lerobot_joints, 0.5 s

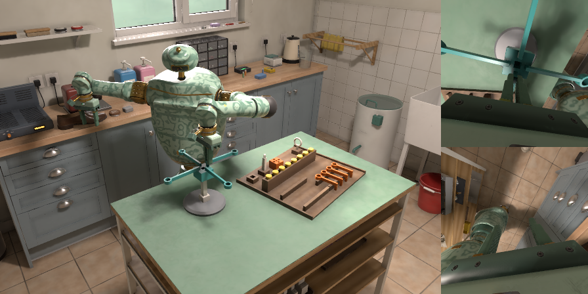R joints 140 89 -102 128 165 -143 98, 336 -392 185, -2 0 -100, 1 -100 0, 60. L joints 124 49 -97 91 147 -123 50, 531 287 195, 0 0 -100, -57 -82 0, 7. Torso joints 252. Base. Camera 1688 721 904, -84 -28 -47, -31 95 -1
{"right_j1.pos": 140.2, "right_j2.pos": 88.8, "right_j3.pos": -102.3, "right_j4.pos": 128.1, "right_j5.pos": 164.8, "right_j6.pos": -143.1, "right_j7.pos": 98.2, "right_grip.pos": 54, "left_j1.pos": 123.6, "left_j2.pos": 48.9, "left_j3.pos": -97.5, "left_j4.pos": 91.3, "left_j5.pos": 147.1, "left_j6.pos": -122.6, "left_j7.pos": 50.1, "left_grip.pos": 6, "t1.pos": 252.2, "forward.pos": 0.0, "left.pos": 0.0, "turn_left.pos": 0.0}

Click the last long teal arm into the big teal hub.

{"right_j1.pos": 140.1, "right_j2.pos": 88.6, "right_j3.pos": -102.4, "right_j4.pos": 128.0, "right_j5.pos": 164.6, "right_j6.pos": -143.0, "right_j7.pos": 98.1, "right_grip.pos": 54, "left_j1.pos": 121.3, "left_j2.pos": 49.6, "left_j3.pos": -97.0, "left_j4.pos": 92.6, "left_j5.pos": 144.0, "left_j6.pos": -120.4, "left_j7.pos": 49.3, "left_grip.pos": 22, "t1.pos": 252.1, "forward.pos": 0.1, "left.pos": 0.0, "turn_left.pos": 0.0}
